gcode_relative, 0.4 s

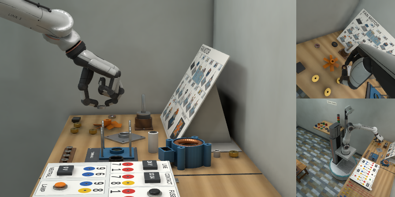R 475 412 80, 0 1 -100, 95 32 0, 10, tips 25 44 155, 25 85 157, 9 64 89, -14 61 80, -31 59 72. Base. Camera 672 -1046 390, -4 98 -19, 100 4 0

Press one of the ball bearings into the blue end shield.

G91 G1 X23.8 Y-87.8 Z21.9 A0.3 B-0.2 C-5.4 S0.0
M100 (thumb) 0.2 2.0 -1.0
M100 (index) 0.2 -1.0 -0.9
